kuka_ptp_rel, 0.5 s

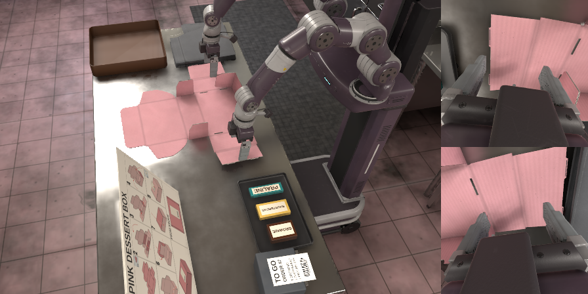R joints 6 43 12 88 6 34 -11, 519 -224 67, 5 5 -100, 1 -100 -5, 93. L joints 4 35 30 79 6 33 -9, 513 207 57, 6 -5 -100, 0 -100 5, 92. Torso joints 767. Base. Camera 790 1061 1086, -16 -63 -76, -97 23 1

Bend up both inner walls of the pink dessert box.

R: PTP_REL {A1 3.12, A2 6.09, A3 1.68, A4 -3.65, A5 0.99, A6 -3.93, A7 -4.20}
L: PTP_REL {A1 3.33, A2 5.26, A3 1.27, A4 -2.91, A5 1.00, A6 -3.40, A7 -4.39}
